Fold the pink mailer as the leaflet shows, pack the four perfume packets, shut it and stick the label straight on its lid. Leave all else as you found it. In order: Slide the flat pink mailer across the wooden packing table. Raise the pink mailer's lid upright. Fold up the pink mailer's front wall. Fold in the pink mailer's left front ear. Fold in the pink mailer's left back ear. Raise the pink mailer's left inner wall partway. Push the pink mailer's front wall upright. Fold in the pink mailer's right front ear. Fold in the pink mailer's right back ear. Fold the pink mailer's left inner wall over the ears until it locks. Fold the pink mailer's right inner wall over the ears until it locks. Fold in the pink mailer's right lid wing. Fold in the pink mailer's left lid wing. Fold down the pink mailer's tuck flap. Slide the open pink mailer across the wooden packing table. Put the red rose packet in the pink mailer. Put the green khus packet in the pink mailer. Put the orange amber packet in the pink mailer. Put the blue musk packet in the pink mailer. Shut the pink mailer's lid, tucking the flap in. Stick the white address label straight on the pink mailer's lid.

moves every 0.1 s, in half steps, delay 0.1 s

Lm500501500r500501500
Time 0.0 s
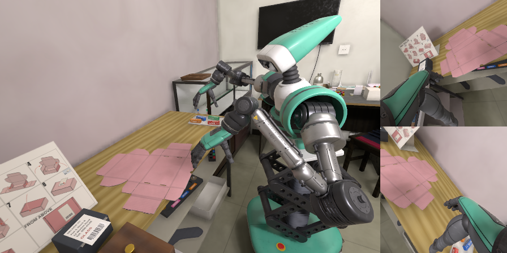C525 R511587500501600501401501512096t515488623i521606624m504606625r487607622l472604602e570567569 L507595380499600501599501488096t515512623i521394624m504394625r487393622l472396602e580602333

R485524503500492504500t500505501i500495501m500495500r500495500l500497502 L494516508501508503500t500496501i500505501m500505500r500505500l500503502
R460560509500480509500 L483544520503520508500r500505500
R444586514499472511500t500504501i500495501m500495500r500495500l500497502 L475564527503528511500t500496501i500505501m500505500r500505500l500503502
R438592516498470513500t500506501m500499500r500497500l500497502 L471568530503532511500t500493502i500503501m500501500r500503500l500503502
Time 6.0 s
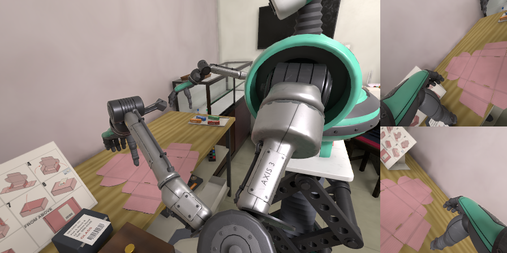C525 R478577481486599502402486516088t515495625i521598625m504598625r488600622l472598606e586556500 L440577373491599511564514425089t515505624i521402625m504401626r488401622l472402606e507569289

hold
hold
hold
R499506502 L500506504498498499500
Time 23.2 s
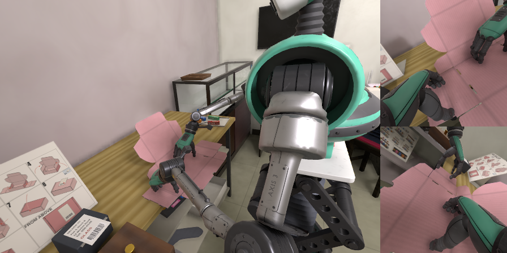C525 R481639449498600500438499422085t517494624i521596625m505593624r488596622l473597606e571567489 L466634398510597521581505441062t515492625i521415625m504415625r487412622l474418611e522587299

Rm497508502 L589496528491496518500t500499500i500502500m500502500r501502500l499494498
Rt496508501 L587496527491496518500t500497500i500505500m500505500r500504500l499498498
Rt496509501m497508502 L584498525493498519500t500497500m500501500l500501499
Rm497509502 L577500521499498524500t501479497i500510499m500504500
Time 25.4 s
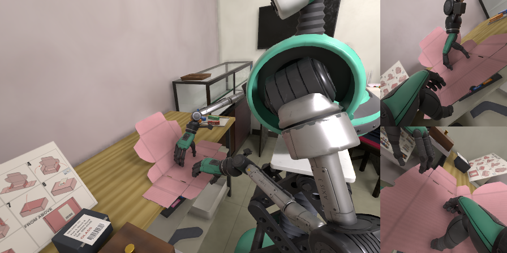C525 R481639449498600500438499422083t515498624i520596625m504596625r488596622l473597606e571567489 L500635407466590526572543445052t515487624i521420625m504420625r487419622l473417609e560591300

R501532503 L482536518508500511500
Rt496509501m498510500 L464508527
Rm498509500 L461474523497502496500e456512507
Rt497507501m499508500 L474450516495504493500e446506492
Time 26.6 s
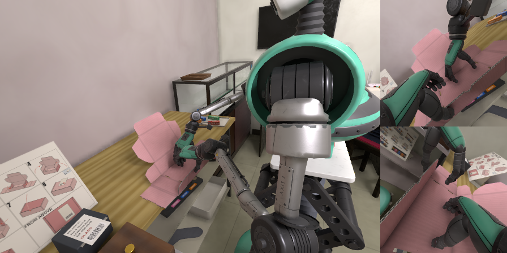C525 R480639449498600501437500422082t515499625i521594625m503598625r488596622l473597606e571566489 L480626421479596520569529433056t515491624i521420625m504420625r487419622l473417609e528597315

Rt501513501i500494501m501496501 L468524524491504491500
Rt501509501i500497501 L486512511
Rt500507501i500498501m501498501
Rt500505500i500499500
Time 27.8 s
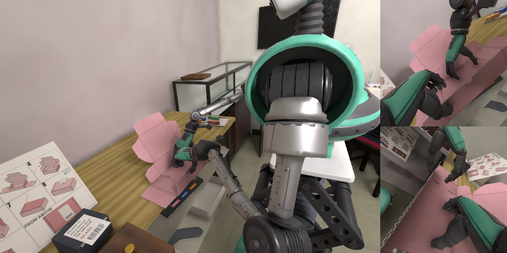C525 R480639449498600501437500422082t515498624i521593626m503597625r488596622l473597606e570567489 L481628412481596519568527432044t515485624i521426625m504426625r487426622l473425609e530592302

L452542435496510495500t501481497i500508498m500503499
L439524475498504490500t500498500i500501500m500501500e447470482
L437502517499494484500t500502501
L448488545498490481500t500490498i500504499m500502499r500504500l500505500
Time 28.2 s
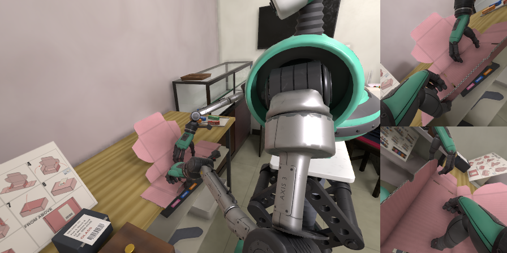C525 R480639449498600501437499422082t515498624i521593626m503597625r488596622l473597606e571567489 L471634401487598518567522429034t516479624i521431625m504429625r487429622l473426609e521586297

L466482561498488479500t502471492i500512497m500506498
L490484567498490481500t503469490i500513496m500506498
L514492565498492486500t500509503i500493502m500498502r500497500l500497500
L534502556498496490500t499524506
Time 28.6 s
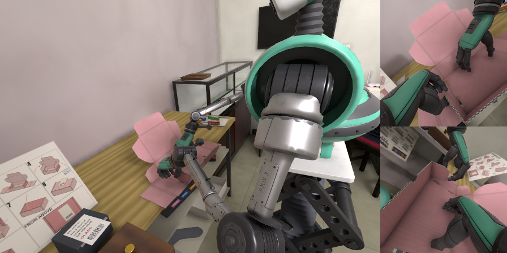C525 R480639449498600501437499422082t515498624i521593626m503597625r488596622l473597606e571567489 L467630414500599517575511435002t517455618i521442622m504434623r487432622l473431609e516591312

L550510543496498494500t498528506
L559520526496500495500t500518502
L557526511497500496500
L535518502
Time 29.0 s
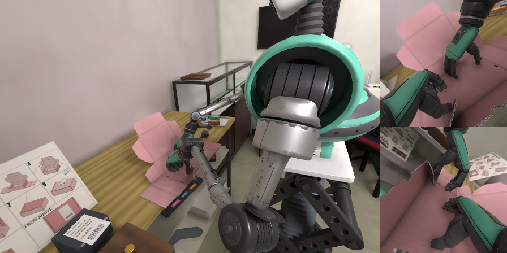C525 R480639449498600501437499422082t515498624i521593626m503597625r488596622l473597606e571567489 L478633421504599515576506435040t514485625i521430625m504429626r487429622l473427609e521595317

Lt501502500
Lt503501500
Lt503500500
Lt504499500
Lt503498500
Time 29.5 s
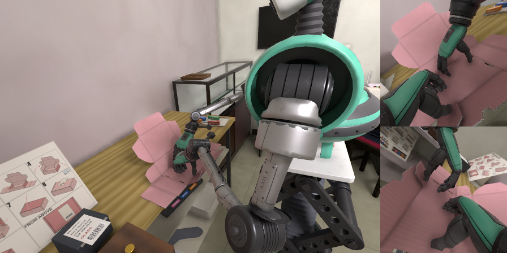C525 R480639449498600501437499422082t515498624i521593626m503597625r488596622l473597606e571567489 L481634421505599514576506435039t514483625i521430625m504429626r487429622l473427609e522595316

L494500499t503498500
L474478485501498503500t502498500
L453458465504498506500t501498500
L441466443504502506500t500498500
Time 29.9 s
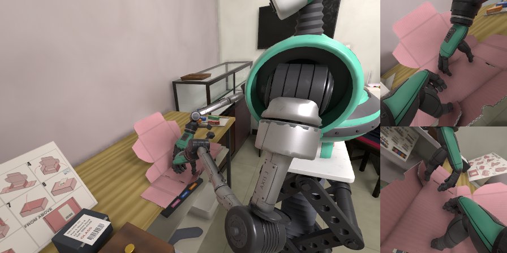C525 R480639449498600501437499422082t515498624i521593626m503597625r488596622l473597606e570567489 L478631419503599515576507436036t517480625i521429625m504429626r487429622l473427609e520593313

L439486431504502505500t499498500e479458431
L433502434501494498500t498498500e479462444
L424510446500486491500
L417516469498480481500
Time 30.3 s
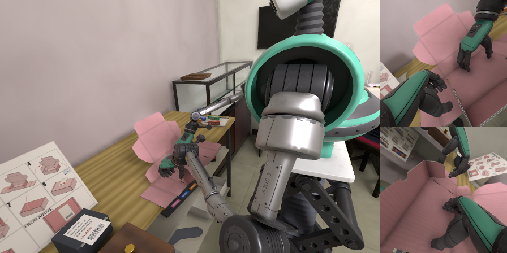C525 R480639449498600501437499422082t515498624i521593626m503597625r488596622l473597606e571567489 L465628404502598517578509438033t516478625i521429625m504429626r487429622l473427609e516586302

L412518487498476477500
L411520497498474474500
L411522506498474477500
L416524529499480484500
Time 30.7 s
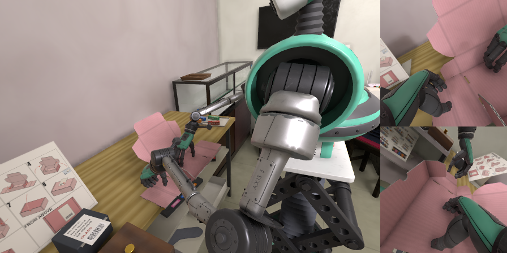C525 R480639449498600501437499422082t515498624i521593626m503597625r488596622l473597606e571567489 L447632401516597519588495453033t515477625i521429625m504429626r487429622l473427609e508587311

L430528554499488493500
L481520573
L532508573499500502500
L560498535502502505500
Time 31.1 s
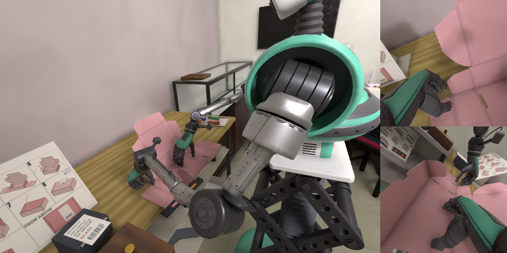C525 R480639449498600501437499422082t515498624i521593626m504597625r488596622l473597606e571567489 L439636412520596520591489459033t515477625i521429625m504429626r487429622l473427609e504589326

L564490494503506508500
L562482484504508509500
L563478501503508511500
L559482526503508513500
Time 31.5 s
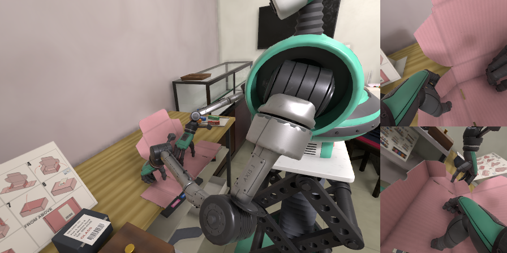C525 R480639449498600501437499422082t515498624i521593626m503597625r488596622l473597606e571567489 L452633413515597521589496456034t515477625i521427626m504429626r487429622l473427609e511591317

L551490544500508513500i500503499
L535502558500508513500
L518514565503508513500
L498524566505508512500
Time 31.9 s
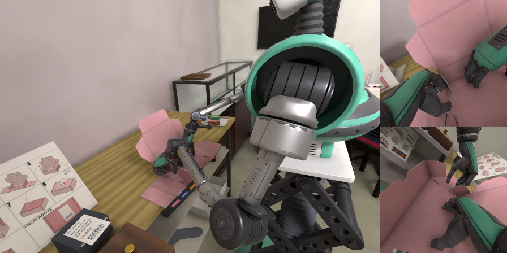C525 R480639449498600501437499422082t515498624i521593626m503597625r488596622l473597606e570567489 L462631422506598521587506451033t515477625i521430625m504429626r487429622l473427609e515594323

L483530559506506510500
L486522536504504506500
L493510514
Li500499501
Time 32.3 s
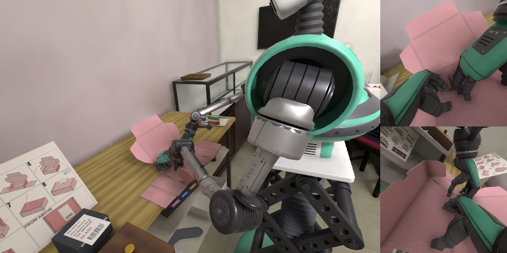C525 R480639449498600501437499422082t515498624i521593626m503597625r488596622l473597606e570567489 L460635432500597524584513447032t515477625i521430625m504430626r487429622l473427609e515595329

hold
Li500499500m500499499
Lm500499500
hold
hold
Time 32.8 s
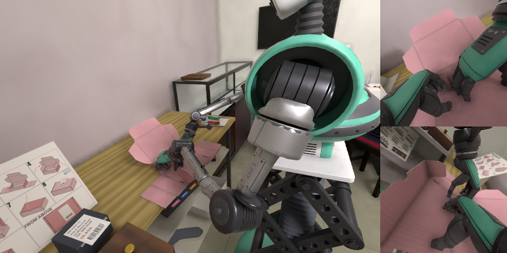C525 R480639449498600501437499422082t515498624i521593626m503597625r488596622l473597606e571567489 L460636432500597524584513447033t515477625i521429625m504429625r487429622l473427609e515595329

L497502501
hold
hold
L492482471496498491500e488490476
L485462441494494486500e478482455
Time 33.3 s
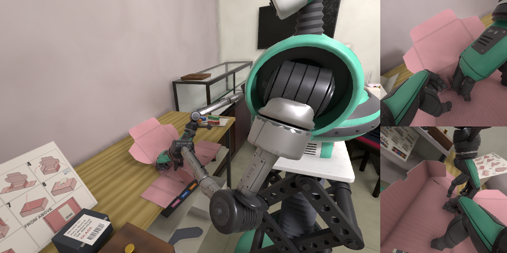C525 R480639449498600501437499422082t515498624i521593626m503597625r488596622l473597606e570567489 L460635431501597524584512447033t515477625i521429625m504429626r487429622l473427609e514594327

L470466426495492484500
L458488424495494484500
L448506426496500491500
L451514434497508501500
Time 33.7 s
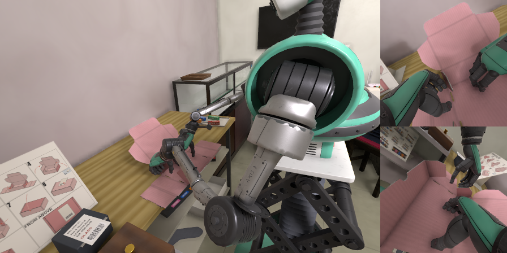C525 R480639449498600501437499422082t515498624i521593626m503597625r488596622l473597606e571567489 L454630415510597521587501451034t515477625i521429625m504429626r487429622l473427609e510590316

L476512445497518510500
L508506454496526516500
L527502460497528519500
L530502464496530521500
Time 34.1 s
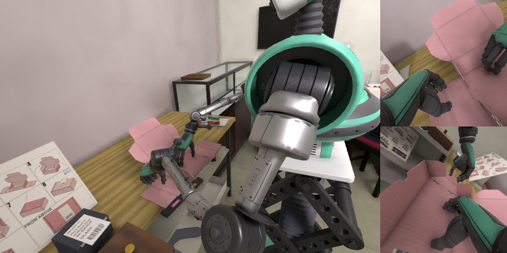C525 R480639449498600501437499422082t515498624i521593626m503597625r488596622l473597606e571567489 L451631403504598518579507439034t515477625i521429625m504429626r487429622l473427609e511584303

L530504464496530521500
L529504465497528519500
L526504471499528520500
L523506476502528521500
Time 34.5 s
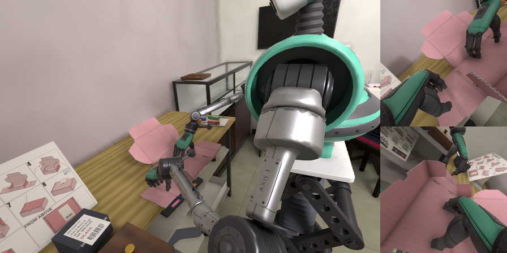C525 R480639449498600501437499422082t515498624i521593626m503597625r488596622l473597606e570567489 L458631395492598516562517424034t515477625i521429625m504429626r487429622l473427609e513576291

L523508481507526522500
L522510484509524522500
L521512486509524522500
L518512487511524522500
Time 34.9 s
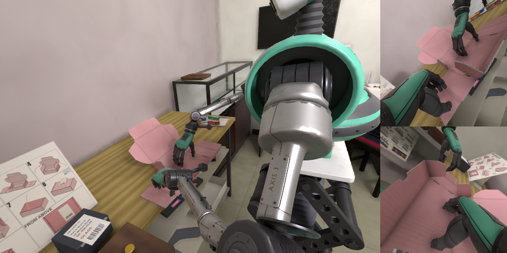C525 R480639449498600501437499422082t515498624i521593626m503597625r488596622l473597606e570567489 L463633390479595523543530415034t515477625i521429625m504429626r487429622l473427609e516570284

L517512489511524522500
L516510490511524522500
L510508494507514513500
hold
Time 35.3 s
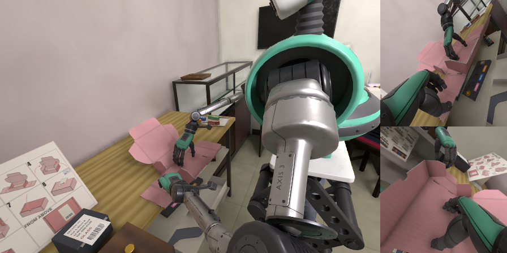C525 R480639449498600501437499422082t515498624i521593626m503597625r488596622l473597606e571567489 L466634388469588535522542412034t515477625i521429625m504429626r487429622l473427609e517567280

hold
hold
hold
L498528499509500505500t500502500i500498501m500498500r500498500l500497500
L496550498517500506500t500508500i500492501m500493500r500492500l500493500
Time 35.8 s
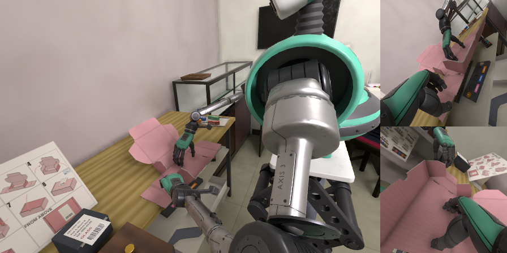C525 R480639449498600501437499422082t515498624i521593626m503597625r488596622l473597606e571567489 L466635388468588536521543412034t515477625i521429625m504429626r487429622l473427609e519568281

L478538511512500504500t500509500i500491500m500492500r500491500l500493500
L459504528l500494500
L465462529490502497500
L484432523479502494500l500498500
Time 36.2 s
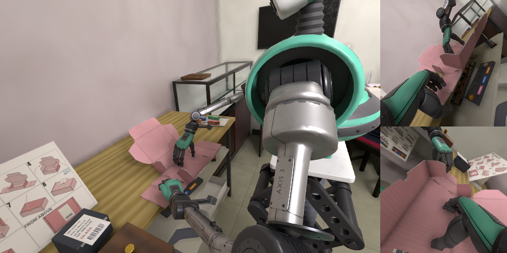C525 R480639449498600501437499422082t515498624i521593626m503597625r488596622l473597606e571567489 L462640391466584541520549415051t515486625i521420626m504420626r487420622l472418609e515570285

L500420527475502492500
L509422536478502491500t498498499
L516428544478502491500
L522436554480502492500t497497499
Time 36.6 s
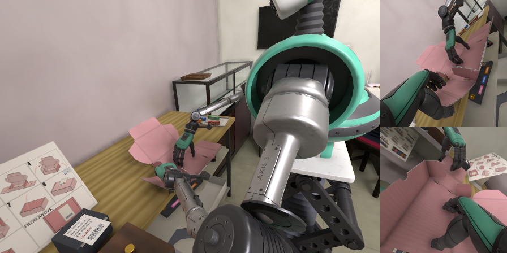C525 R480639449498600501437499422082t515498624i521593626m503597625r488596622l473597606e571567489 L462623396471592527521534408054t517489624i521419625m504420626r487419622l472417609e504561286

L531448563480502490500t497497500
L536460570480502490500t498496500
L540474575484502492500
L540486570488502494500
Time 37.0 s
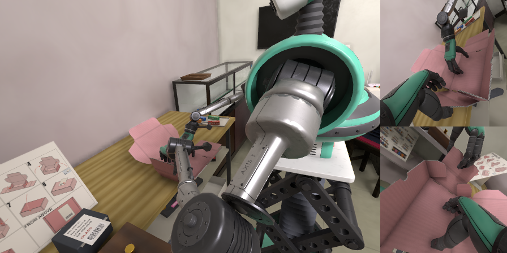C525 R480639449498600501437499422082t515498624i521593626m503597625r488596622l473597606e571567489 L470613409478596514522519404053t513487624i521419625m504420626r487419622l472417609e498569298

L524494546492500498500
Lt502498500
L498500504
L497500501501500498500t503498500
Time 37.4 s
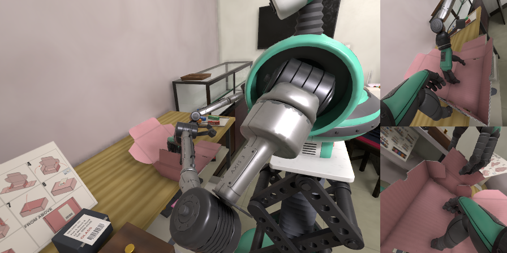C525 R480639449498600501437499422082t515498624i521593626m503597625r488596622l473597606e571567489 L474612417479597509522514403052t513487624i521419625m504420626r487419622l473417609e497574305

hold
Lt503498500
L493504496t503500501i500498500m500497500r500497500l500498500
L477510466506500501500t503507501i500492500m500491500r500492500l500492499
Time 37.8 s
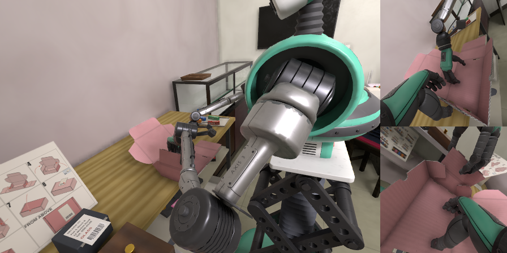C525 R480639449498600501437499422082t515498624i521593626m503597625r488596622l473597606e571567489 L474612417480597510522514403052t514486624i521419625m504420626r487419622l473417609e497573304

L461512435513498505500t503512500i500490500m500490500r500490500l500491499
L464502430513494505500t502511500i500493500l500496500
L480490447506492501500t501508499
L508496484493488492500t500502500l500499500
